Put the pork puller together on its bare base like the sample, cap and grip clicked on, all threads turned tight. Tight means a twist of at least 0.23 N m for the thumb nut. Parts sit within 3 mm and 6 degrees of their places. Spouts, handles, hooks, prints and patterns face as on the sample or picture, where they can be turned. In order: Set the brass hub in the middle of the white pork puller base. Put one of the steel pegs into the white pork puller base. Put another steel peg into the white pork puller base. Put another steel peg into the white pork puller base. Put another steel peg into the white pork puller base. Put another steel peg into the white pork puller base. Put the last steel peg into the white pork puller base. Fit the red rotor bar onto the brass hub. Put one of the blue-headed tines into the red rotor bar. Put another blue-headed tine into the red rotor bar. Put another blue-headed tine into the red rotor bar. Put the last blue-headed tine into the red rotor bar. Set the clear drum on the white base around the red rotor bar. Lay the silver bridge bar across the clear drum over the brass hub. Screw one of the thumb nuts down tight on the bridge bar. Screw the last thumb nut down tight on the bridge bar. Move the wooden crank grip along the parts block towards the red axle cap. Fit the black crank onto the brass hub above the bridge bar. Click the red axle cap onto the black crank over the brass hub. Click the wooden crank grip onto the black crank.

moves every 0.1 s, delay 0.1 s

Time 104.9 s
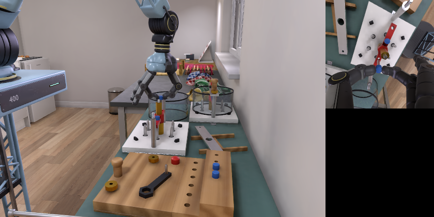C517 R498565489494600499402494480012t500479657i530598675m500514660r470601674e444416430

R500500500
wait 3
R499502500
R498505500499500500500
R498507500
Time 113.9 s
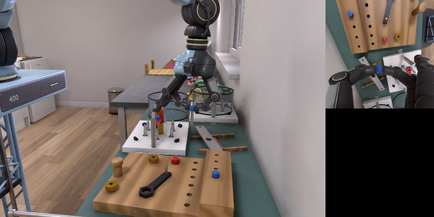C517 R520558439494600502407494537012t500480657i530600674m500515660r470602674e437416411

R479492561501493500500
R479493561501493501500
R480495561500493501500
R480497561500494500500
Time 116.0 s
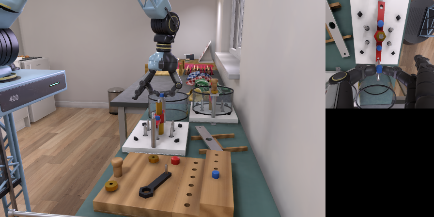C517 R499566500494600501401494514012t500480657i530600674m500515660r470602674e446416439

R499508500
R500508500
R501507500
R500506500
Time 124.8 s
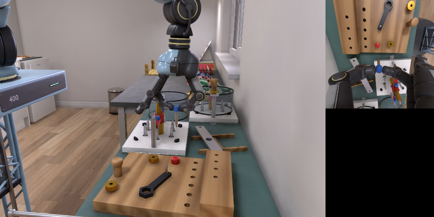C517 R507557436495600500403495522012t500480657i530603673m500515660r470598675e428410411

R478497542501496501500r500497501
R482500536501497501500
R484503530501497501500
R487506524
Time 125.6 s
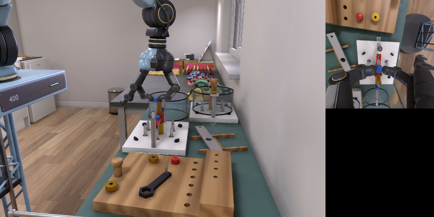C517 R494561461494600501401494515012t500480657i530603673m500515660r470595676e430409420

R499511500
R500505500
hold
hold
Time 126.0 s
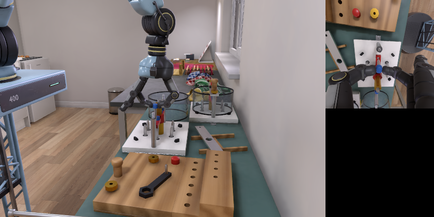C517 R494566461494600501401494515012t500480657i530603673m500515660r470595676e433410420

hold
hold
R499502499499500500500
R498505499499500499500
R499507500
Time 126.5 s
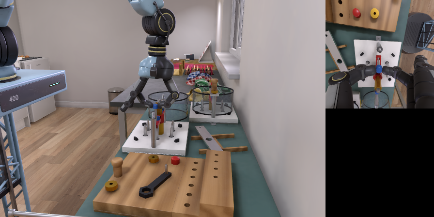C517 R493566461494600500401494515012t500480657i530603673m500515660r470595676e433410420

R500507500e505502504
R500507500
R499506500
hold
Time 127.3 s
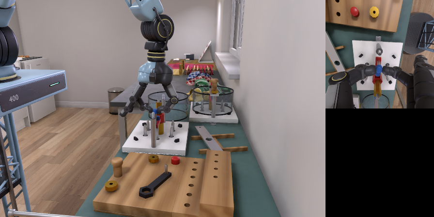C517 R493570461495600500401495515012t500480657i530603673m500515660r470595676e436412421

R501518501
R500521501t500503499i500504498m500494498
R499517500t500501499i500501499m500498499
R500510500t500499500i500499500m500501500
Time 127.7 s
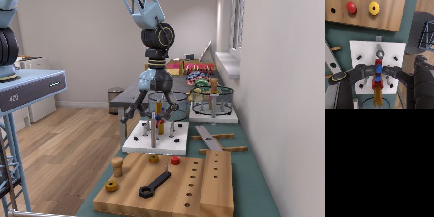C517 R493578461495600500401495515012t500479657i530604673m500515660r470595676e442416422

R500504500i500499501
R500501500t500499500
Rt500499500m500501500
Rt500496500i500502499m500504500r500504498
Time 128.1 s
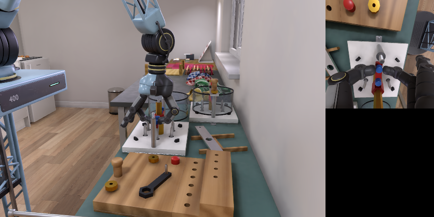C517 R493580461495600500401495515015t500478657i530604673m500517660r470595676e442416422

Rt500492501i500508494m500509499r500512494
Ri500514490m500509500r500520489
Rt500496500i500510492m500506500r500520488
Rt500499500i500509493r500516489
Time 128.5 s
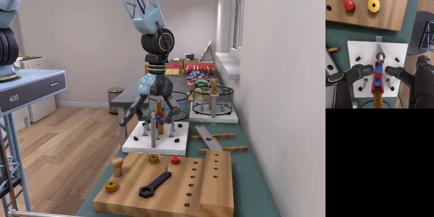C517 R493580461495600500401495515030t500472658i530612668m500525660r470612667e442416422

Ri500512490r500511491
Rr500507494
R500499500i500512490
R500495500r500503498
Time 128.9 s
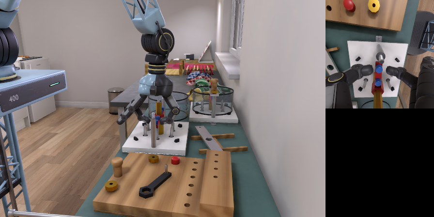C517 R493580461495600500401495515031t500472657i530619662m500526660r470623658e442416422

R500490499i500505496
R500485499i500505496
R500484500
R500487501i500501498
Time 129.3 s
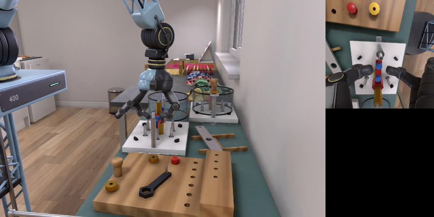C517 R493574461495600500401495515031t500472658i530624658m500526660r470623659e438413421

R500492500i500501499r500502498
Ri500502498
R500499500i500505496
Ri500504496
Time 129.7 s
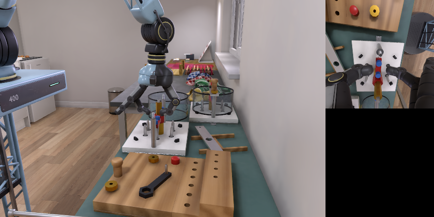C517 R493572461495600500401495515031t500472658i530623659m500526660r470623659e437412421

Ri500502498r500503497
Rt500499501m500501501r500502497
Rt500490510i500493506m500508507r500496503
Rt500469520i500482513m500532519r500486510
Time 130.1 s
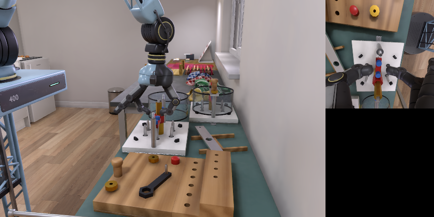C517 R493572461495600500401495515034t500470660i530624657m500527662r470620661e437412421

Rt500449519i500473518m500550519r500477515
Rt500447510i500472516m500554510r500481511
Rt500466502r500489505
Rt500480497r500499500
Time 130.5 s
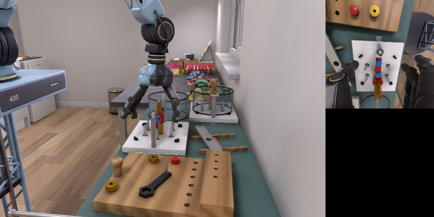C517 R493572461495600500401495515145t500416679i530594676m500584680r470592679e437412421

Rt500491497m500506498
Rm500503499r500505496
Rt500500499i500496501m500499500r500499498
R500497500t500505500i500493501m500494500r500495498
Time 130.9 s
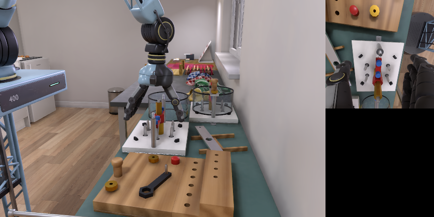C517 R493572461495600500401495515152t500409676i530591678m500590678r470590681e437412421

R499495502500500499500t500508500i500490500m500490500r500492497
R499492505500501498500t500510500i500490500m500489500r500492498
R499490508499501498500t500510499i500490499m500490499r500493498
R498488513499501497500t500508499i500490499m500490499r500492499
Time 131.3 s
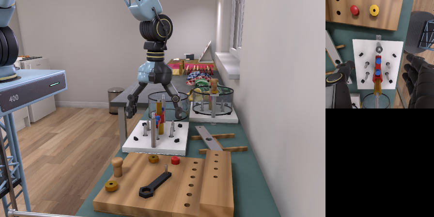C517 R493569463497600500401497516134t500419676i530578678m500577678r470578679e434410423

R497489519499501496500t500507500i500489500m500490500r500491500
R497489525499502496500t500506500i500489500m500489500r500490500
R496491530500502496500t500507500i500489500m500489500r500489500
R496492533500501495500t500507500i500488500m500488500r500488500
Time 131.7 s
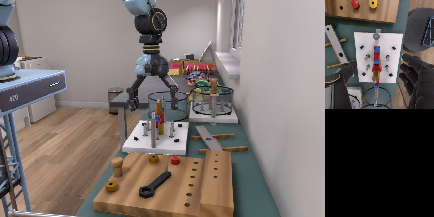C517 R492564473503600499402503518114t500427676i530565678m500564678r470567678e430405432

R495492534499501495500t500508499i500488500m500488500r500489500
R496493536499502496500t500508499i500488500m500488500r500489500
R496495536500502496500t500509500i500488500m500488500r500488500
R496497534500502496500t500510500i500488500m500488500r500488500
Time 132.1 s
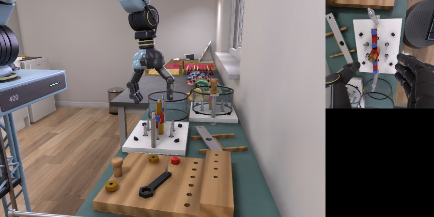C517 R490561489510599497403510521091t500436676i530551678m500550678r470554678e427403443

R495497535499501496500t500510500i500488500m500488500r500488500
R495497536499501496500t500511500i500488500m500488500r500488500
R496497535499502495500t500510500i500488500m500488500r500488500
R496498535500502495500t500510500i500488500m500488500r500488500
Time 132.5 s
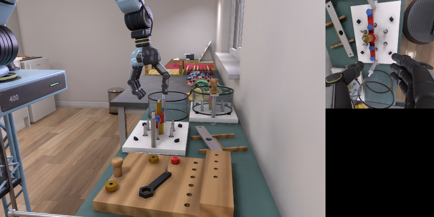C517 R489560504516599495404517523066t500447676i530537678m500536678r470540678e427402454

R496499536500501496500t500511500i500495500m500495500r500488500
R496500536499501496500t500512500i500495500m500495500r500495500
R495500535499501496500t500512500i500497500r500495500
R495500535499501496500t500512500
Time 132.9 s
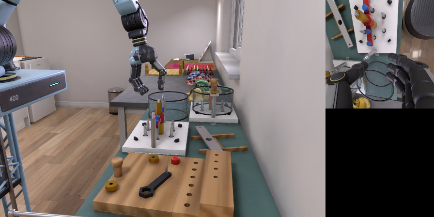C517 R487560520522597494406523525047t500459676i530529678m500529678r470530678e427404465

R496501535499502496500t500508500i500499500m500500501r500499500
R496503536499502496500t500503500i500497500m500498500r500497500
R495503536499501496500t500501500i500499500m500499500r500499500
R495503535499501496500t500504500
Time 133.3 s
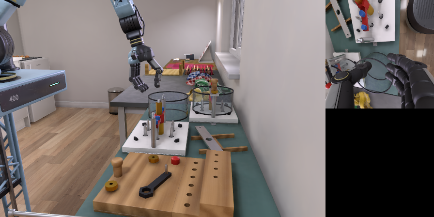C517 R485561536528596491408529526039t500465676i530527678m500527678r470527678e428407477

R496504534499502496500t500503500m500499500r500499500
R496506534499502496500t500501500i500501500m500501500r500501500
R496507532499501496500t500503500m500501500
R497507528500501496500r500501500
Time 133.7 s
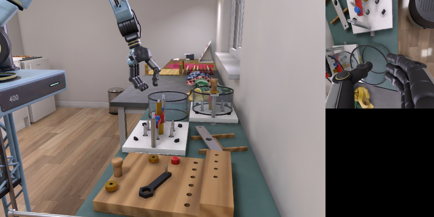C517 R484563551533594489411535528036t500468676i530527678m500528678r470527678e429411489

R497509524500501496500t500502500
R497509520
R498510515499500498500m500499500
R499509510
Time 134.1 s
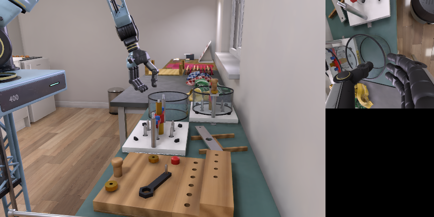C517 R483567560537592487412539529035t500470676i530528678m500528678r470528678e430416498

R499509506
R500506503
R500503500
hold
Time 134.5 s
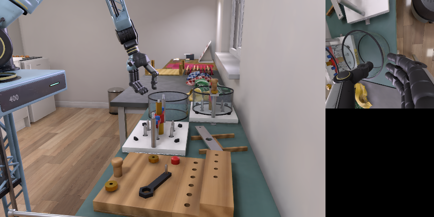C517 R483570562537592487413539529034t500470676i530528678m500527678r470528678e431418500

hold
R500500500
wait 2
R500504500
R500509500
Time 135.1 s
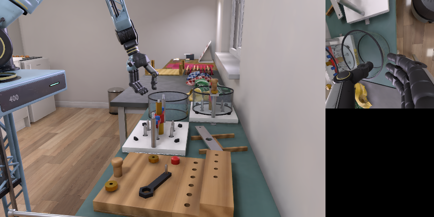C517 R483571562537592487413539529034t500470676i530528678m500527678r470528678e431418501

R501514501501500500500
R501516502
R500517501
R500518500t500502500i500498500m500498500r500498500
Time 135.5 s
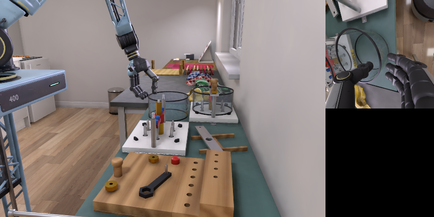C517 R483578562537592488413539529034t500470676i530528678m500527678r470528678e434422504

R500514500t500505500i500495500m500495500r500495500
R500509500t500505500m500495500
R499504500t500505500i500495500m500495500r500495500
Rt500505500i500495500m500495500r500495500
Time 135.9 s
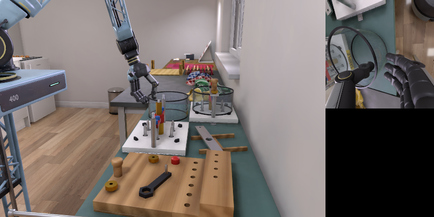C517 R483582562537592488413539529025t500474676i530523678m500523678r470523678e435425507

Rt500505500i500495500m500495500r500495500
Rt500505500i500495500m500495500r500495500
Rt500505500i500495500m500495500r500495500
Rt500505500i500495500m500495500r500495500
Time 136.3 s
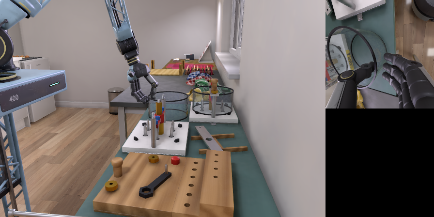C517 R483582562537592488413539529014t500480676i530518678m500517678r470518678e435424507

Rt500505500i500495500m500495500r500495500
Rt500505500i500495500m500494500r500495500
Rt500505500i500495500m500494500r500495500
Rt500501500i500495500m500494500r500495500
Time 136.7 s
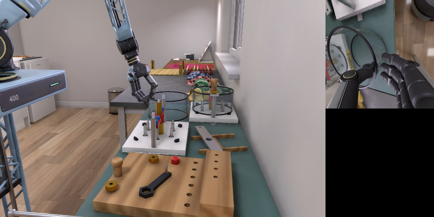C517 R483582562537592488413539529004t500484676i530512678m500511679r470512678e435424507

Rt500499500i500495500m500499500r500495500
Rt500507497i500498499m500495498r500497499
Rt500515493i500495497m500493496r500495497
R500494499t500521490i500493496m500489495r500493496
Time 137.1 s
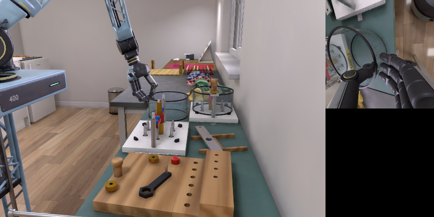C517 R483582562537592488413539529002t500486676i530507677m500511679r470507677e435424507

R500485499
R500471499500501499500t500517492m500487495
R500459498i500494497
R500447494500501500500
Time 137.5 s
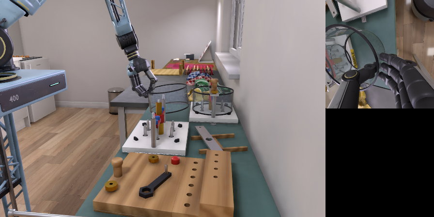C517 R483571562537592488413539530000t500488675i530507677m500511678r470506676e431418501

R499441488500502500500
R498442477499504500500
R496446468499505500500
R496454458499505500500
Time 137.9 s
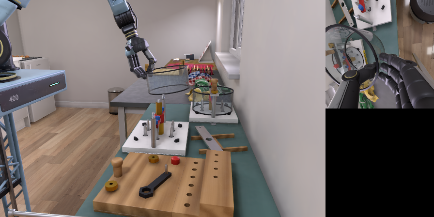C517 R482546553536592487414539534000t500488675i530507676m500511678r470506676e419404485

R495462449499506500500
R494473443499507500500
R494481439499507500500
R494490438499506500500
